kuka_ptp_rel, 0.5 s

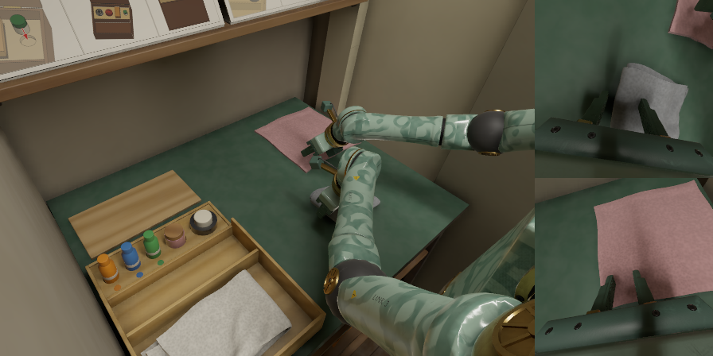R joints 48 23 -54 58 38 -53 -127, 652 -241 836, 62 -2 -79, -2 -100 1, 32. L joints 38 -14 -55 62 36 -89 -98, 465 -118 831, 31 -15 -94, -2 -99 15, 54. Torso joints 402. Base. Camera 135 416 1495, 53 -50 -69, -66 -75 4

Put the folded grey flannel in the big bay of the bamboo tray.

R: PTP_REL {A1 0.06, A2 -0.05, A3 -0.02, A4 -0.23, A5 0.08, A6 0.15, A7 -0.16}
L: PTP_REL {A1 0.34, A2 -0.47, A3 -0.64, A4 -2.68, A5 -0.64, A6 2.47, A7 -0.74}
